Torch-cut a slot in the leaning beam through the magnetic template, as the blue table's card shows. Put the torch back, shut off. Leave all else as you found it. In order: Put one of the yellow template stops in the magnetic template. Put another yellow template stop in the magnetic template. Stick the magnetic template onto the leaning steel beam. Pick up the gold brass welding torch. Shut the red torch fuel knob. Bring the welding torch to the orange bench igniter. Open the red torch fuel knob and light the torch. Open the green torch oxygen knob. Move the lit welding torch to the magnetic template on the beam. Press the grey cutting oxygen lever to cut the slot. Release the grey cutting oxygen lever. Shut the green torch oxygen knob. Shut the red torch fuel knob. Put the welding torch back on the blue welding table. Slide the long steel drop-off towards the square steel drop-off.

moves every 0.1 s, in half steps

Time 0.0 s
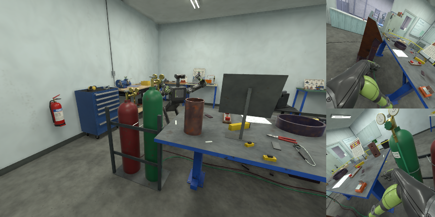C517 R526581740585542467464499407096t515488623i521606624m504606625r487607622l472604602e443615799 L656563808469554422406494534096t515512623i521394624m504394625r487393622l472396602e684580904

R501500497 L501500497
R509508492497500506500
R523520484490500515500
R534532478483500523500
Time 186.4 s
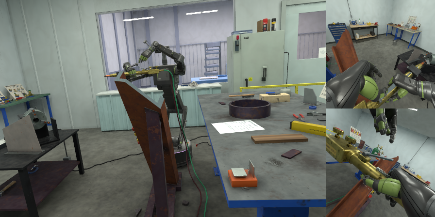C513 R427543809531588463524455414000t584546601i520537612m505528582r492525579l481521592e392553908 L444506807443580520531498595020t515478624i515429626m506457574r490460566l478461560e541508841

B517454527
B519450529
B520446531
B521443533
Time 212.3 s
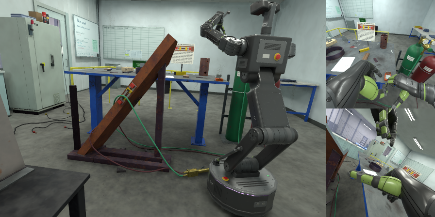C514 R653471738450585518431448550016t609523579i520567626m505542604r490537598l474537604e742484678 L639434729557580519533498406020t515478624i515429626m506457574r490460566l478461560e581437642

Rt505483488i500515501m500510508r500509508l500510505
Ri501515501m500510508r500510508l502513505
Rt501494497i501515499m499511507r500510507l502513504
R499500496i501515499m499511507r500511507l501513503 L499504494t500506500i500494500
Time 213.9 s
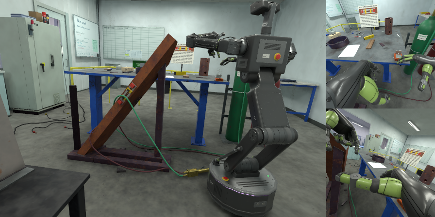C514 R655507728441581501442457569079t615506567i521600625m504599625r487596621l471590609e752507667 L623487706547587514533497406045t515495624i515412626m506457574r490460566l478461560e552461625

R506566480485506506500r500504501l498509497 L473590457496500507500e473534465
R506566480485504506500l499507497 L474590459496500507500e475534465
R506566482487504505500r500502500 L472592459497500507500e477534462
R506566482487504507500 L472592459497500507500
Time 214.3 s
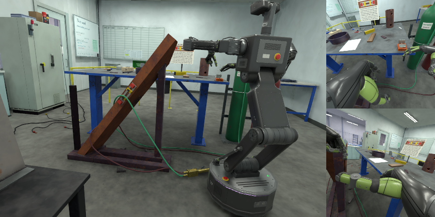C514 R656520724438579495445462575079t615506567i521600625m504600625r488600622l469598606e754514661 L617505698543590512533496406045t515495624i515412626m506457574r490460566l478461560e546468616

R506566480485504508500 L472590459497500507500
R506566480485506506500 L473592457496500507500
R506566480487506505500 L473594457496500507500
R506564480487504505500 L472590459497500507500
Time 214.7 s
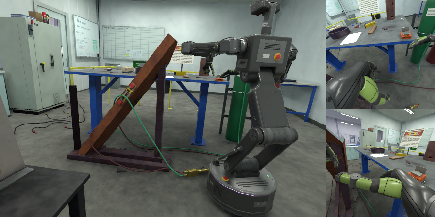C514 R657536720434574489451469581079t615506567i521600625m504600625r488601622l469599605e755521655 L610528687538592509533495406045t515495624i515412626m506457574r490460566l478461560e543476608

R506564480485504508500 L472590459497500507500
R506566480485506508500 L472592459497500507500e493524471
R506566482487506505500 L474590459497500507500e496522476
R506566482487504505500 L474590459497500507500e497522478
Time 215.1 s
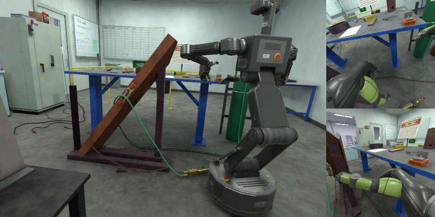C514 R658551716430570483455476586079t615506567i521600625m504600625r488601622l469599605e755527649 L604549678533594507533495406045t515495624i515412626m506457574r490460566l478461560e541482601

R508566480485504506500 L472592459497500507500
R508564480485504508500 L472590461497500507500
R506564480487504507500 L474592459496498507500
R506564480487506505500 L474592459497498507500
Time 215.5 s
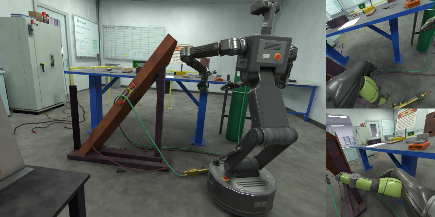C514 R659565712426564478459483590079t615506567i521600625m504600625r488601622l469599605e753532644 L598569670529596504533494406045t515495624i515412626m506457574r490460566l478461560e541488597

R506566480485506506500 L472592459497500507500
R504564481487504507500 L472590459497500507500
R504562483487504507500 L474590459497500507500e510534498
R506558482487504505500 L474592459497500507500e512536499
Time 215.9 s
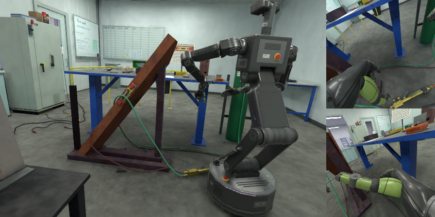C514 R660578709423559475463490592079t615506567i521600625m504600625r488601622l469599605e748537639 L592587661525597502533494406045t515495624i515412626m506457574r490460566l478461560e543496595

R507552484489504505500 L472590461497500507500e514538497
R505550485489504505500 L474590459498500509500
R503544487491504504500 L475582463497500507500
R503538487493504504500 L478576466497500507500
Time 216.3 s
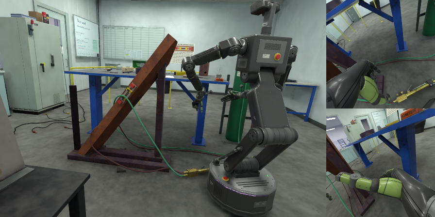C514 R661591705420553472466498594079t615506567i521600625m504600625r488601622l469599605e742541635 L585610652519598499533493406045t515495624i515412626m506457574r490460566l478461560e546505593

R504534489493502504500 L481564472
R504528491494502501500 L486552477499498504500
R504526493494502501500 L487546478499498504500e515526503
R504524493494502501500 L489542480499500504500
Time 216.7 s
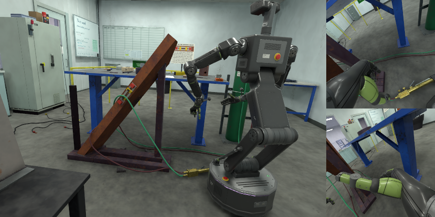C514 R661597703419551471468501595079t615506567i521600625m504600625r488601622l469599605e738542634 L582621647517599498533493406045t515495624i515412626m506457574r490460566l478461560e550512593

R503512495 L493524487
R501502498 L499506494
R501500498500500500500
hold
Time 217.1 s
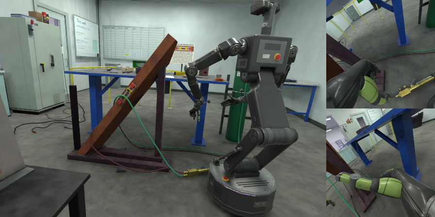C514 R662600703418549471468503595079t615506567i521600625m504600625r488601622l469599605e737542634 L580626644515599498533493406045t515495624i515412626m506457574r490460566l478461560e551514592

hold
hold
R504498499 L500498502
R504498501 L501498504
R504498501 L503496503
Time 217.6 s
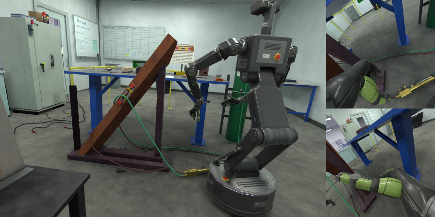C514 R662600703418549471468503595079t615506567i521600625m504600625r488601622l469599605e737542634 L580626645515599498533493406045t515495624i515412626m506457574r490460566l478461560e551514593

hold
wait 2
R502500500 L502500500
R502504500e503502503 L502506500
R502510500e503510503 L502512500e500514500
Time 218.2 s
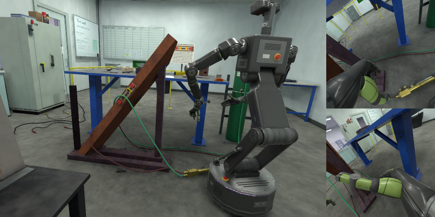C514 R662601703418550471468503595079t615506567i521600625m504600625r488601622l469599605e737542635 L580627645515599498533493406045t515495624i515412626m506457574r490460566l478461560e552515593

R501518498e502520501 L501516498e498520500
R501524498e500528500 L501522498e498526500
R501530498e500534500 L500530500e500532500
R502536500e498538500 L500536500e500538500
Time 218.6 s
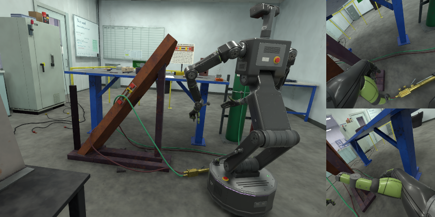C514 R662606703418550471468503595079t615506567i521600625m504600625r488601622l469599605e737548635 L580632645515599498533493406045t515495624i515412626m506457574r490460566l478461560e552520593

R502542500e497540503 L502542500e502544501
R502548500e493542504 L502548500e504548501
R500548498e492542502 L502546500e504548501
R500542500e496542501 L501542498e502544500
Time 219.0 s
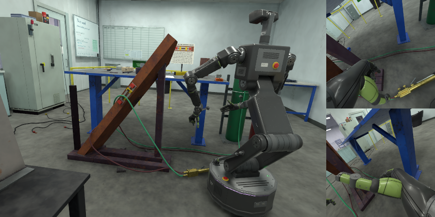C514 R662617703418549471468504595079t615506567i521600625m504600625r488601622l469599605e736557635 L580643645515599498533493406045t515495624i515412626m506457574r490460566l478461560e552530593

R502538500e500542500 L501538498e500540500
R502540500e500542500 L502540500e500542500
R501540498e500542500 L502538500e500542500
R500536500e502540500 L502536500e498540500
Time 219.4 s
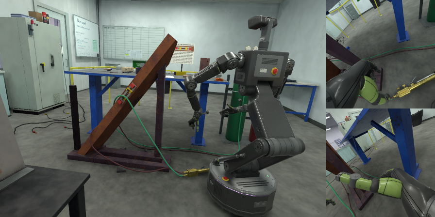C514 R662626703418549471468503595079t615506567i521600625m504600625r488601622l469599605e736566635 L581652645515599498533493406045t515495624i515412626m506457574r490460566l478461560e553539593

R500538500e502540500 L500536498e498540500
R502540500e500542500 L500540500e500542500
R502542500e498542500 L502542500e502544500
R502540500e500542500 L502540500e500542500
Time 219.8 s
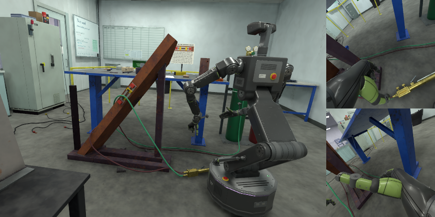C514 R662634703418549471468503595079t615506567i521600625m504600625r488601622l469599605e736575635 L580660645515599498533493406045t515495624i515412626m506457574r490460566l478461560e553549593

R502540500e500542500 L502540500e500542500
R501540498e502542500 L500538500e500540500
R500538498e502540500 L502538500e500540500
R500538500e500540500 L500536500e500540500
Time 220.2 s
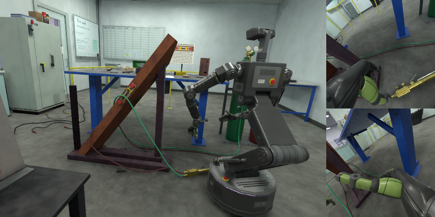C514 R662643703418549471468503595079t615506567i521600625m504600625r488601622l469599605e736584635 L580669645515599498533493406045t515495624i515412626m506457574r490460566l478461560e553557593

R502536501e500540500 L502536500e500540500
R502536500e500540500 L501536498e500538500
R502538500e500540500 L502538500e500540500
R500540500e500542500 L500538500e500540500
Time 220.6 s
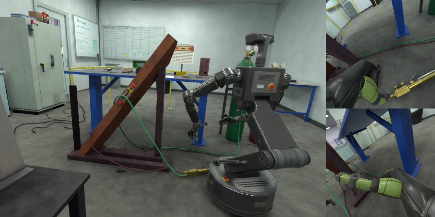C514 R662651703418549471468503595079t615506567i521600625m504600625r488601622l469599605e736593635 L581678645515599498533493406045t515495624i515412626m506457574r490460566l478461560e553566593

R500540500e500542500 L500540500e500542500
R500540500e500542500 L500540500e500542500
R502538500e502542500 L502538500e500540500
R502540500e500540500 L500538500e500540500
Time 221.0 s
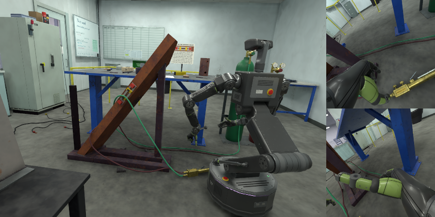C514 R662660703418549471468503595079t615506567i521600625m504600625r488601622l469599605e736602635 L581687645515599498533493406045t515495624i515412626m506457574r490460566l478461560e552575593

R502540500e500540500 L500538500e500540500
R500540500e498540500 L502540500e500542500
R500538500e502542500 L502538500e500540500
R500538500e502542500 L500538500e500540500
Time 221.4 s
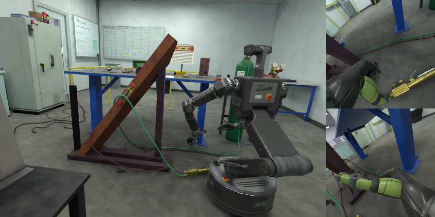C514 R662670703418549471468503595079t615506567i521600625m504600625r488601622l469599605e736611635 L581696645515599498533493406045t515495624i515412626m506457574r490460566l478461560e552584593

R502540500e500542500 L500538500e500540500
R502542500e500542500 L500540500e500542500
R500542500e500542500 L500542500e500544500
R500542500e500542500 L500542500e500544500
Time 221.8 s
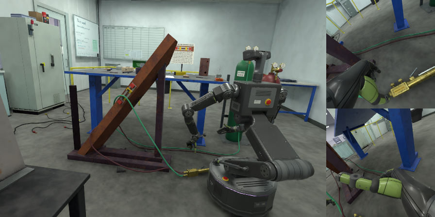C514 R662680703418549471468503595079t615506567i521600625m504600625r488601622l469599605e736620635 L580706645515599498533493406045t515495624i515412626m506457574r490460566l478461560e552593593

R500540500e500542500 L502540500e500542500
R502538500e502542500 L502538500e500540500
R502538500e502542500 L500538500e500540500
R502540500e500540500 L500538500e500540500
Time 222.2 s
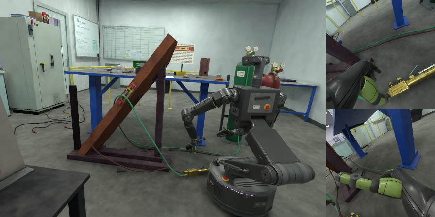C514 R662688703418549471468503595079t615506567i521600625m504600625r488601622l469599605e736629635 L581715645515599498533493406045t515495624i515412626m506457574r490460566l478461560e552602593

R500540500e498540500 L500538500e500540500
R500536500e500540500 L500536500e498538500
R500532500e506540499 L500532500e496536499
R502528500e512538497 L500524502e494530499
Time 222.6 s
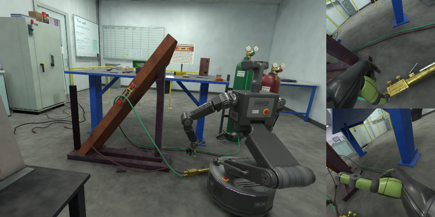C514 R662696703418549471468503595079t615506567i521600625m504600625r488601622l469599605e736638635 L580722645515599498533493406045t515495624i515412626m506457574r490460566l478461560e552610593

R502520500e508528498 L500518502e496522499
R500512502e502516500 L500512500e498514500
R500506500e498506500 Le500508500
L500502500
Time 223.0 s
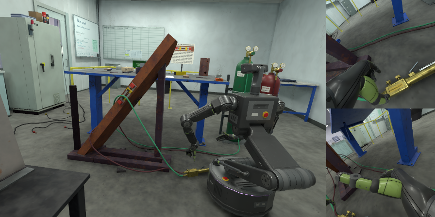C514 R662700703418549471468503595079t615506567i521600625m504600625r488601622l469599605e738642635 L581726645515599498533493406045t515495624i515412626m506457574r490460566l478461560e551614593

hold
hold
hold
R500506500e498506500 L500504500e500506500
R500520500e498520500 L500518500e500520500
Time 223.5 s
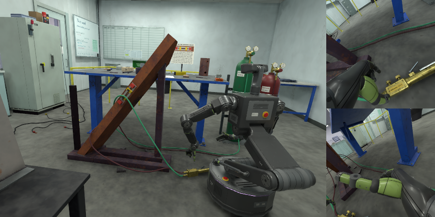C514 R662700703418549471468503595079t615506567i521600625m504600625r488601622l469599605e737642635 L580726645515599498533493406045t515495624i515412626m506457574r490460566l478461560e552614593

R500532502e500534502 L502532500e500534500
R502536501e502538501 L502536500e500538500
R502528500e502530500 L500528500e498530500
R500514500e500516500 Le500514500
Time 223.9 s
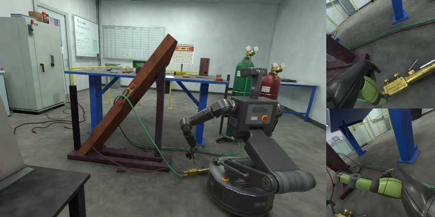C514 R662707703418549471468503595079t615506567i521600625m504600625r488601622l469599605e738649635 L581734645515599498533493406045t515495624i515412626m506457574r490460566l478461560e552622593

hold
hold
hold
hold
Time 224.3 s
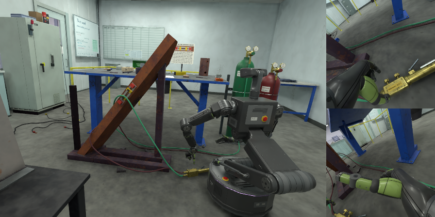C514 R662708703418549471468503595079t615506567i521600625m504600625r488601622l469599605e737650635 L580734645515599498533493406045t515495624i515412626m506457574r490460566l478461560e552622593

L503522497502500501500
L507542496504502501500
L511550493504502501500
L509546494507502503500
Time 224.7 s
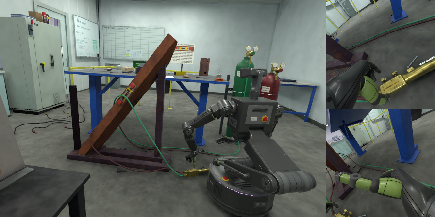C514 R662708703418549471468503595079t615506567i521600625m504600625r488601622l469599605e737650635 L582741644515599500532495405045t515495624i515412626m506457574r490460566l478461560e556628592

L509542494
L507536494504500501500
L505528497504500501500
L503520497
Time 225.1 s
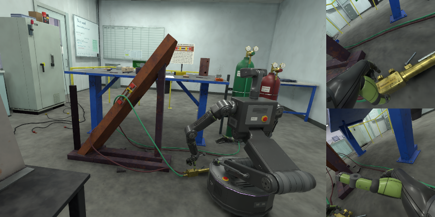C514 R662708703418549471468503595079t615506567i521600625m504600625r488601622l469599605e737650635 L583750643514599504531499405045t515495624i515412626m506457574r490460566l478461560e562635590

L502512500
L500504500500500502500e504502507
hold
hold
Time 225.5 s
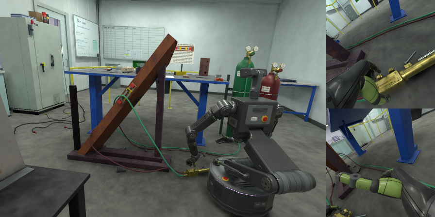C514 R662708703418549471468503595079t615506567i521600625m504600625r488601622l469599605e737650635 L583751643513599504531500405045t515495624i515412626m506457574r490460566l478461560e564637591

L502514501
L505532503502500500500
L507538503
L504538501
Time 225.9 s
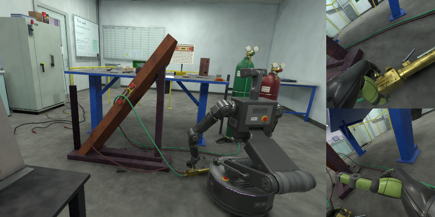C514 R662708703418549471468503595079t615506567i521600625m504600625r488601622l469599605e737650635 L584758644513599505531500405045t515495624i515412626m506457574r490460566l478461560e569641591

L505532503
L504526501500500500500
hold
hold
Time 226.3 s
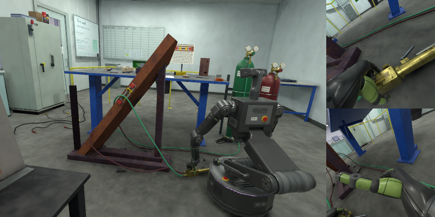C514 R662708703418549471468503595079t615506567i521600625m504600625r488601622l469599605e737650635 L585762644514599505531500405045t515495624i515412626m506457574r490460566l478461560e576646593

hold
L500500500
Lt500493501i500504500
hold
Lt500494500i500504500
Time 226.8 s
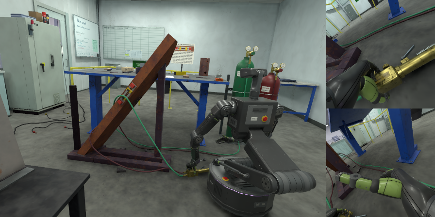C514 R662708703418549471468503595079t615506567i521600625m504600625r488601622l469599605e737650635 L585763644513599505531500405042t515492624i515414626m506457574r490460566l478461560e576646593

Li500504500
Lt500498500i500504500
Lt500497500i500505500
Lt500497500i500505500
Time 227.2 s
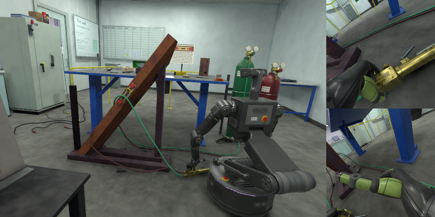C514 R662708703418549471468503595079t615506567i521600625m504600625r488601622l469599605e737650635 L585763644513599505531500405034t515487625i515419626m506457574r490460566l478461560e576646593

Lt500496500i500505500
Lt500496500i500501500
Lt500496500
Lt500496500
